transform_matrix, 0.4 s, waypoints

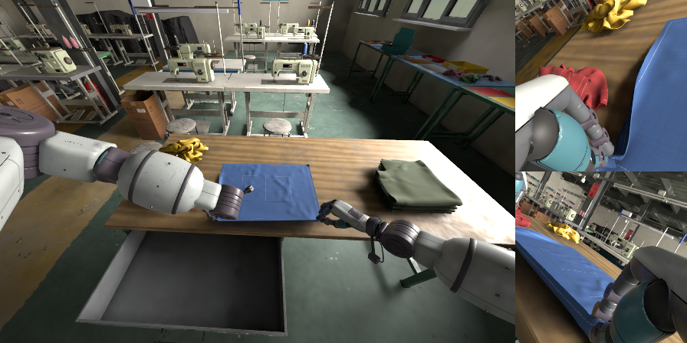R 545 -263 842, 34 37 -86, 70 51 50, 0, tips 21 49 153, 31 63 155, 8 60 154. L 559 166 844, 2 1 -100, -63 -78 -2, 0, tips 18 -57 151, 30 -65 155, 3 -63 156. Base. Head 0 45. Camera 184 0 1470, 71 0 -71, 0 -100 0
right matrix: -0.628 0.699 0.341 0.545 0.773 0.515 0.370 -0.263 0.083 0.496 -0.864 0.842; gripper: 0.000; thumb: 0.021 0.049 0.153; index: 0.031 0.063 0.155; middle: 0.008 0.060 0.154
left matrix: 0.779 -0.627 0.017 0.559 -0.627 -0.779 0.008 0.166 0.009 -0.017 -1.000 0.844; gripper: 0.000; thumb: 0.018 -0.057 0.151; index: 0.030 -0.065 0.155; middle: 0.003 -0.063 0.156
base: 0.000 0.000 0.000
head: 0.000 0.786

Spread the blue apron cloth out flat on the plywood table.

right matrix: -0.629 0.704 0.331 0.546 0.773 0.522 0.359 -0.263 0.080 0.482 -0.873 0.841; thumb: 0.026 0.086 0.135; index: 0.028 0.036 0.142; middle: 0.008 0.048 0.147
left matrix: 0.779 -0.627 0.018 0.560 -0.627 -0.779 0.010 0.167 0.008 -0.019 -1.000 0.843; thumb: 0.026 -0.088 0.135; index: 0.028 -0.039 0.142; middle: 0.007 -0.048 0.147
